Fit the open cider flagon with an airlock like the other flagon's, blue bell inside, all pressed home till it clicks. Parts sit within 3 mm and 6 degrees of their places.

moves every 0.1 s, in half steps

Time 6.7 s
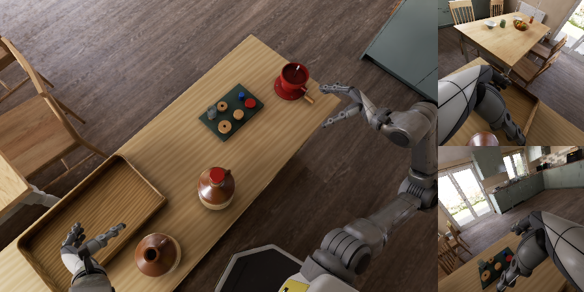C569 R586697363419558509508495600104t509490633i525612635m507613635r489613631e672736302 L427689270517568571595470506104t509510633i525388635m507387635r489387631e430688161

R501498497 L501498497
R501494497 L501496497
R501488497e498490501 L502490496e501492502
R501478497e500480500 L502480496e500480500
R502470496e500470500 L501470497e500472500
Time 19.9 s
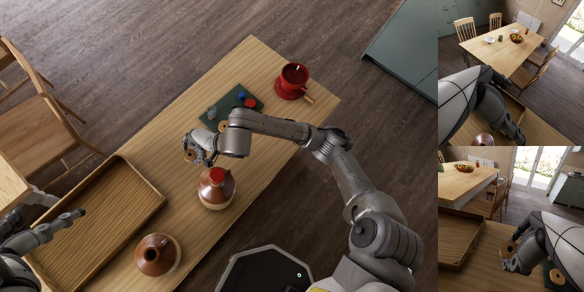C569 R478730330470592476436499577022t514524634i516577635m507548567r489547560e594712334 L427629270517568571595470506104t509510633i525388635m507387635r489387631e430628161

R457480399499478498500t500518496e433512494
R459480400499478498500t500518496e430510492
R458482398500478500500t500518496e428510490
R458484398498478501500t500518496e428512486
R460486397498478501500t500518496e425510481
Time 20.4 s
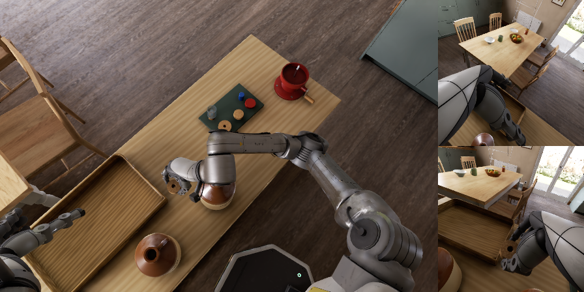C569 R467725302476592470422500563022t514524634i516577635m507548567r489547560e576715332 L427629270517568571595470506104t509510633i525388635m507387635r489387631e430628161

R462488396500478500500t500518496e424510476
R462490396500478500500t500518496e423508472
R464492396498478501500t500518496e427508467
R468494399498480501500t500518496e432506466
R474494407500482500500t500518496e437504467
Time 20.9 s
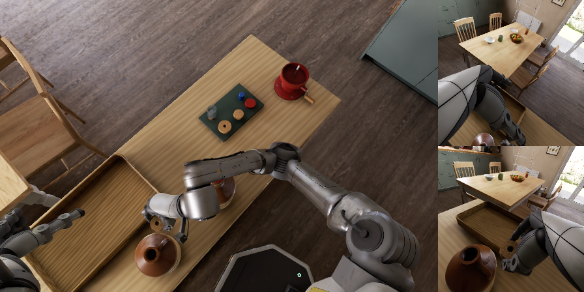C569 R457724273482592466411500546022t514524634i516577635m507548567r489547560e556717324 L427629270517568571595470506104t509510633i525388635m507387635r489387631e430627161

R481496428500488500500t500518496e452504472
R489498452498492501500t500518496e469504480
R496498476t500518496e485502488
Rt500518496
Rt500518496
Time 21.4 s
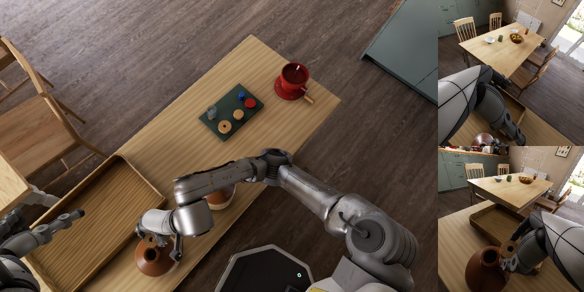C569 R455724264484592465409500541022t514524634i516577635m507548567r489547560e548717319 L427629270517568571595470506104t509510633i525388635m507387635r489387631e430627161

Rt500518496
Rt500518496
Rt500518496
Rt500518496
R504500499t500518496
Rt500518496
R503498501t500518496
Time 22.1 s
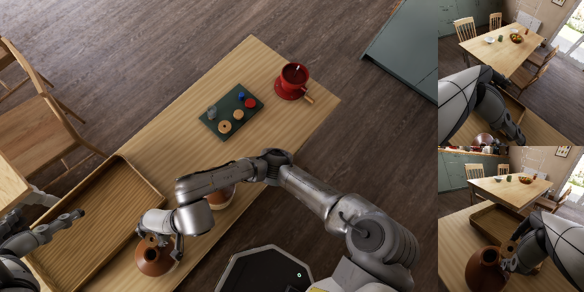C569 R455724265484592464409500541022t514524634i516577635m507548567r489547560e549718319 L427629270517568571595470506104t509510633i525388635m507387635r489387631e430628161

Rt499518496
Rt499518496
R501498494t499518496
R501500487t499518496
R499500477t499518496
R496500469t499518496
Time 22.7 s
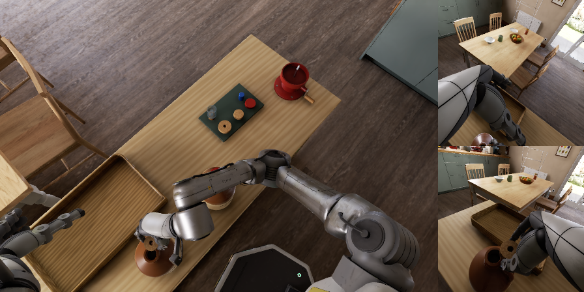C569 R454724261484592464409500541022t514524634i516577635m507548567r489547560e547718318 L427629270517568571595470506104t509510633i525388635m507387635r489387631e430627161

R495502467503500501500t499518496
R495504467t499518496e480508477
R497504473t499518496
R501504483t499518496
R502504492t499518496
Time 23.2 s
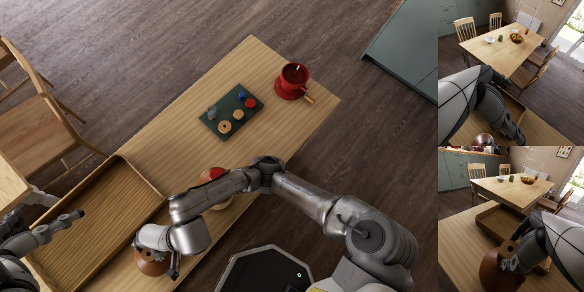C569 R453725254484592465409500541022t514524634i516577635m507548567r489547560e543719313 L427629269517568571595469506104t509510633i525388635m507387635r489387631e430628161

R502506496t499518496
R502508499t499518496
R503510501t499518496
R503514501t499518496
R503520501t499518496
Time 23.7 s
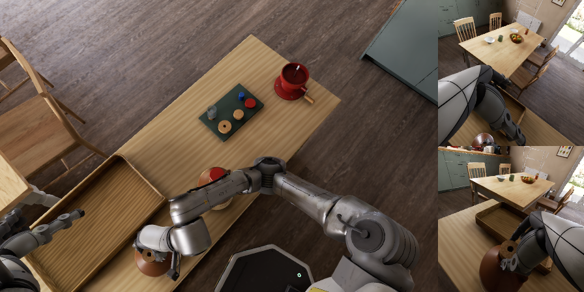C569 R453729254484592465409500541022t514524634i516577635m507548567r489547560e544720313 L427629270517568571595470506104t509510633i525388635m507387635r489387631e430628161

R503518501t499518496
R503510501t499518496
Rt499518496
R503500501t499518496
Rt499518496
Rt499518496
Rt499518496
Rt499509498i501491498
Rt500499500i500499500
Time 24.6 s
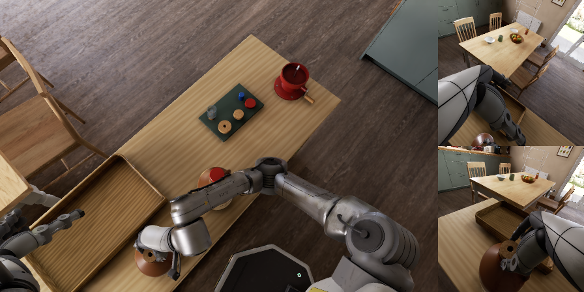C569 R453731254484592465409500541023t514524634i516578635m507548567r489547560e546721313 L427629269517568571595469506104t509510633i525388635m507387635r489387631e430628161

Ri500501500
hold
Rt500499500i500501500
Ri500501500
Rt499497500i500503500
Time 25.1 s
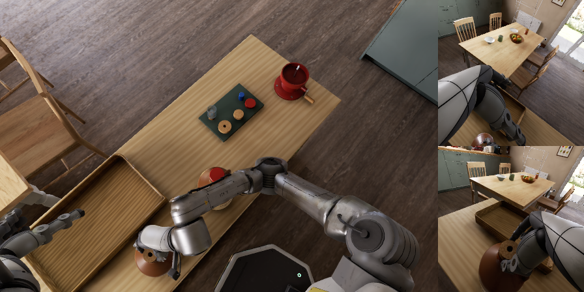C569 R453731254484592465409500541027t514521634i516581636m507548567r489547560e546721313 L427629270517568571595470506104t509510633i525388635m507387635r489387631e430628161

Rt500498500i500502500
Rt500498500i500501500m500499504r500498504
Rm500498507r500499505
R502488503500502500500t500497500i500502500m500498508r500499506
R505470511i500503500m500500507r500499506e493492504
R511458531498506501500t500499500i500501500m500501505r500499505e501488516
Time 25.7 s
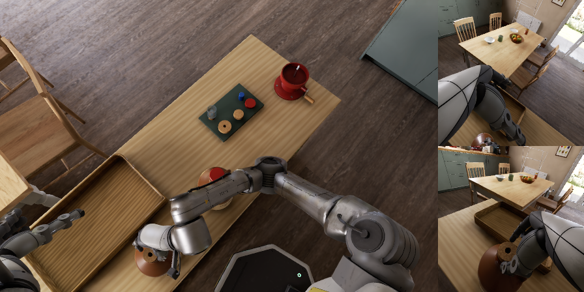C569 R453728256484592465409500542031t513518634i516584636m507546576r489545567e545721313 L427629270517568571595469506104t509510633i525388635m507387635r489387631e430627161

R517452561498512504500m500501504r500498504e517484532
R521462585498516504500e537484540
R524482600497516502500e557490541
R528498606495516503500e572496539
R530508605496518505500e576500534
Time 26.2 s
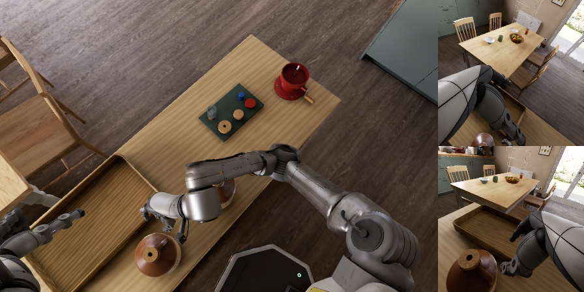C569 R458721279476591465416499554031t513518634i516583636m507547580r489543571e557718324 L427629270517568571595470506104t509510633i525388635m507387635r489387631e430628161

R530512603498518504500e575500526
R532516601498518504500e577498521
R533520600498518504500e577498518
R537522598498518504500e574498513
R538522600498518504500e570498508
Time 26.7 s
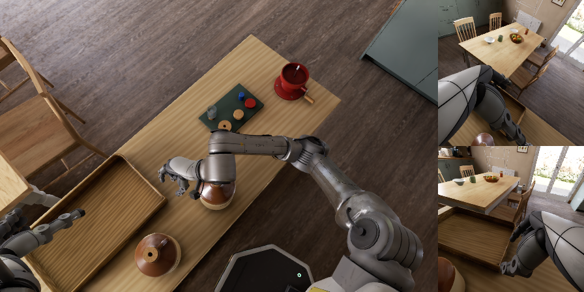C569 R466726308467589467426497568031t513518634i516583636m507547580r489543571e579717330 L427629270517568571595470506104t509510633i525388635m507387635r489387631e430628161

R540522599498518504500e567496506
R538524597498520504500e563494504
R540524596498520504500e556494501
R542524595498518504500e552496499
R542524595498518504500e548496497
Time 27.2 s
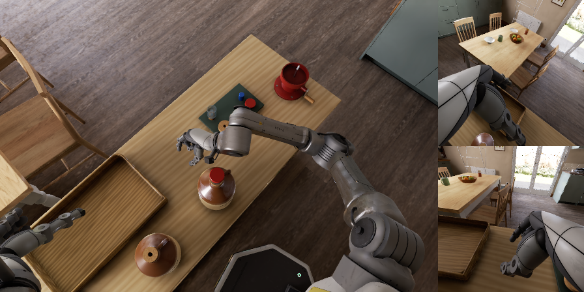C569 R476733336458586471439497580031t513518634i516583636m507547580r489543571e597716331 L427629270517568571595470506104t509510633i525388635m507387635r489387631e430628161

R543524594498518504500e541494497
R543524594498518504500e538494496
R543524594498518504500e531496496
R545526593498520504500e526498495
R547528591498520504500e521498496
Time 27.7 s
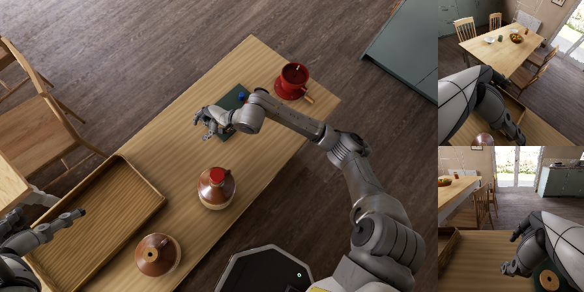C569 R488740363451584476454498589031t513518634i516583636m507547580r489543571e608714330 L428629270517568571595470506104t509510633i525388635m507387635r489387631e430628161

R546528590498518504500e515498497
R546532590499518503500e509500499
R545536588498518504500e502502499
R538542583498518504500e493506497
R530550574499518503500e482510495
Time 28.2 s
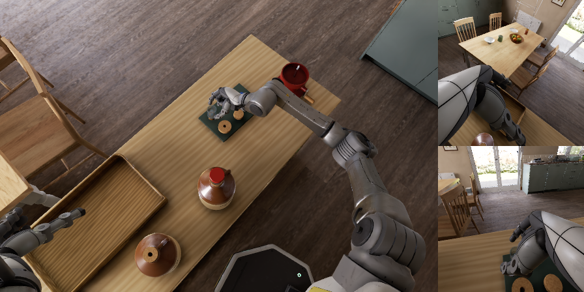C569 R500750389444581482469500595031t513518634i516583636m507547580r489543571e611713329 L428629270517568571595470506104t509510633i525388635m507387635r489387631e430628161

R517552554499516503500
R501544526499510503500
R493530504
hold
R498498497
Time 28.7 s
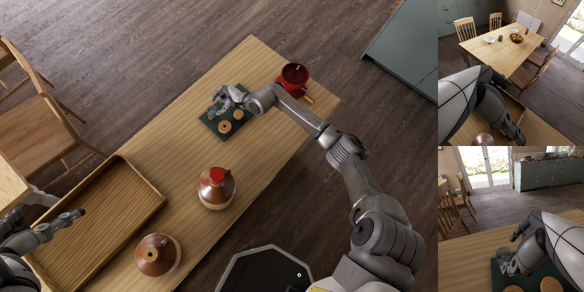C569 R501761397442580485476501597031t513518634i516583636m507547580r489543571e607716328 L427629270517568571595470506104t509510633i525388635m507387635r489387631e430628161

hold
hold
hold
hold
R499496496
R499494496
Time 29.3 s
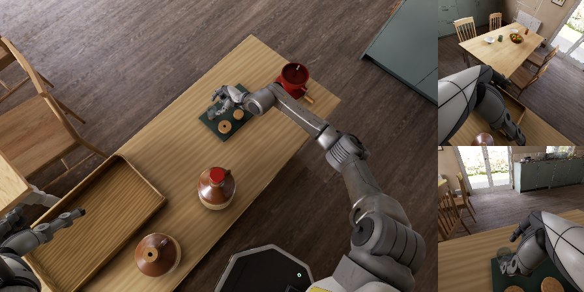C569 R501761397442580486477500597031t513518634i516583636m507547580r489543571e607716328 L427629270517568571595470506104t509510633i525388635m507387635r489387631e430628161

hold
hold
hold
R495510496
R491520494502500499500
R488526493
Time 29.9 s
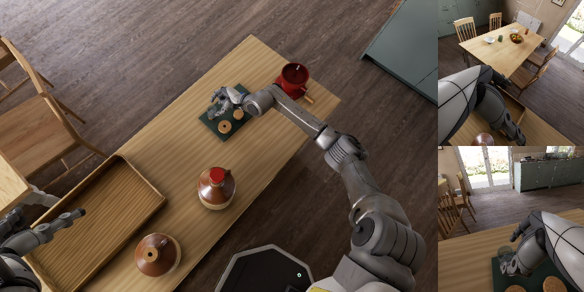C569 R500763396442580486476500597031t513518634i516583636m507547580r489543571e606717328 L428629270517568571595470506104t509510633i525388635m507387635r489387631e430628161

R487528494t500502500i500498500
R491520494t501505500i500495500
R495510496i500495500
R498504497t501505500i500495500
Rt501504500i500495500
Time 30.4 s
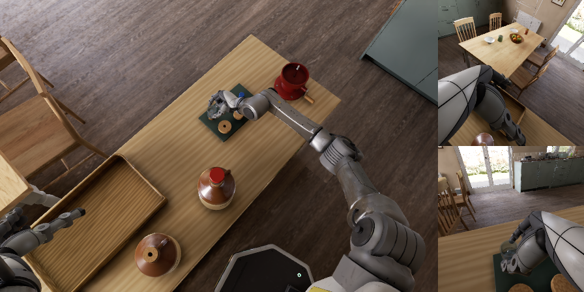C569 R497768396442580486476500597024t514523634i517578636m507547580r489543571e603718327 L427629270517568571595470506104t509510633i525388635m507387635r489387631e430628161

Rt501504500i500495500
Rt500502499i500497499
Rt501509498i501491498m500500498r500501498
Rt501515496i502485496m500500496r500500497
R501494497t501517496i502483496r500500497
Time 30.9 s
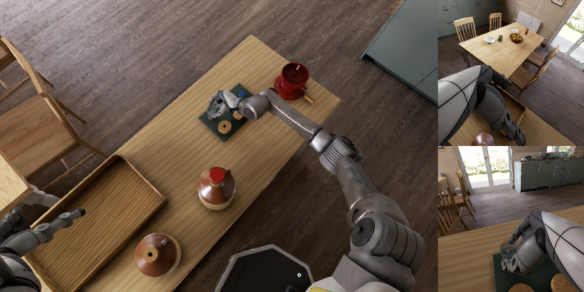C569 R497768396442581486477500597020t514525634i517576635m507547577r489544569e603718327 L427629270517568571595470506104t509510633i525388635m507387635r489387631e430628161

R502480496t501517496m500500497r500500497e497502499
R502462496t501517497m500500497r500500497
R498448494t501517496m500500497r500500497
R496440486500498500500t501517496m500500497r500501497
R487434463500492500500t501517496m500500497r500501497
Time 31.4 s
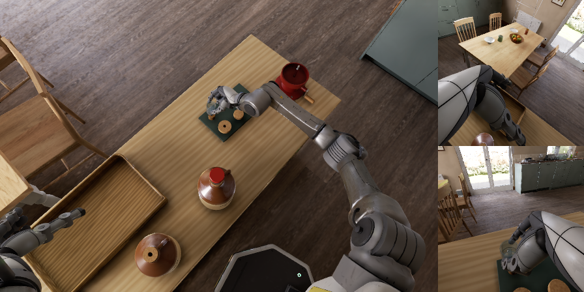C569 R497756394442580486475500597020t514526634i517576635m507547573r489544564e605716329 L428629270517568571595470506104t509510633i525388635m507387635r489387631e430628161

R478434438500486500500t501516496m500500497r500501497e509492506
R470442419500482500500t501516496m500500497e503498501
R466452410500482500500t501516496m500501497r500501498e497500499
R464458406498482501500t501516496e493502500
R464464404498480501500t501516496r500502499e488504501
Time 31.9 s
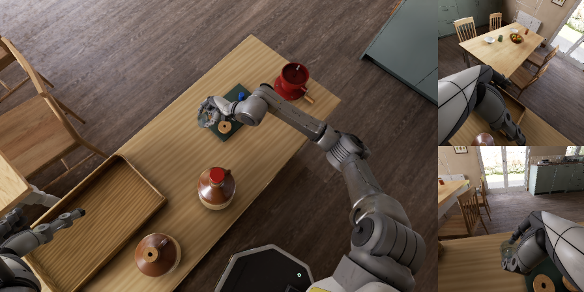C569 R488743371445580477461500592020t514526634i517576635m507548568r489546561e607715329 L427629270517568571595470506104t509510633i525388635m507387635r489387631e430628161

R463468402500480500500t501516496e484504501
R465468401499482498500t501516496e478506500
R465468401497482499500t501516496e474506501
R465468401498480501500t501516496e469506501
R465468401500480500500t501516496e465506502
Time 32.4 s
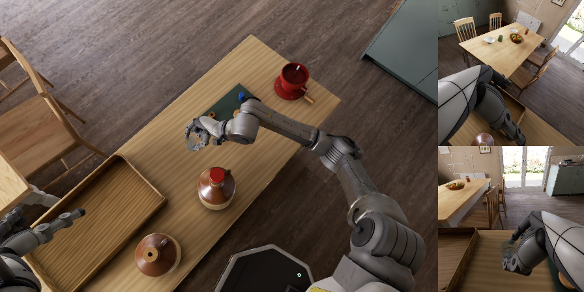C569 R479735344450581468446500584020t514526634i517576635m507548568r489547560e603717328 L427629270517568571595470506104t509510633i525388635m507387635r489387631e430627161

R466466402500480500500t501516496e461506502
R469466403497482499500t501516496e458506502
R469464403497482499500t501516496e453506502
R469464403500482500500t501516496e449504503
R472464404500480500500t501516496e443504502
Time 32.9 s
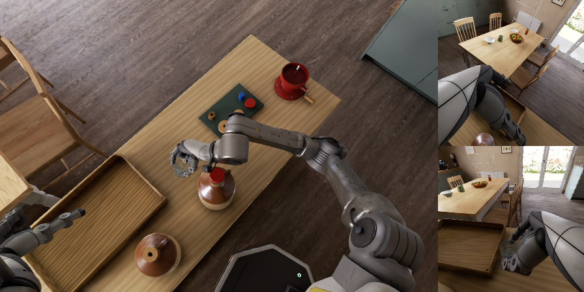C569 R470726317457581460432500574020t514526634i517576635m507548568r489547560e592719329 L427629270517568571595470506104t509510633i525388635m507387635r489387631e430628161

R472462404498480501500t501516496e440502500
R472462404498482501500t501516496e434500498
R472462404500482500500t501516496e429500495
R473462402499482498500t501516496e424498491
R473462402499482498500t501516496e423496489
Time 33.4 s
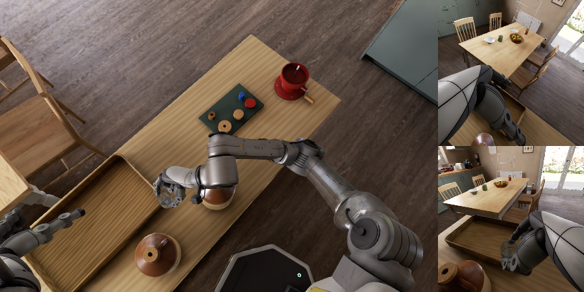C569 R462716290465581453421501561020t514526634i517576635m507548568r489547560e574719327 L427629270517568571595470506104t509510633i525388635m507387635r489387631e430627161

R473466402500482500500t501516496e422496485
R475472406498482501500t501516496i502483496e426498480
R477478412498484501500t501516496e432500478
R483486432500490500500t501516496e447500478
R489494455500494500500t501516496
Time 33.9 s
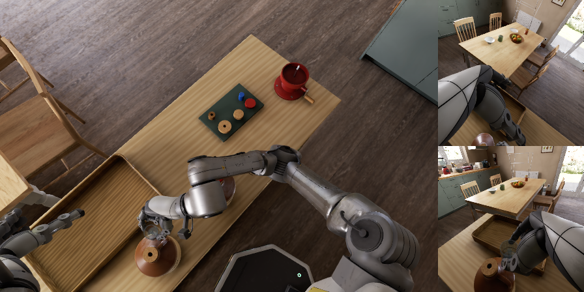C569 R456711268471581448413501550020t514525634i517575635m507548568r489547560e555718322 L427629270517568571595469506104t509510633i525388635m507387635r489387631e430628161

R497496478t501516496
Rt501517496
R503498501t501517496
Rt501517496
Rt501516496
Rt501516496
R503500501t501517496
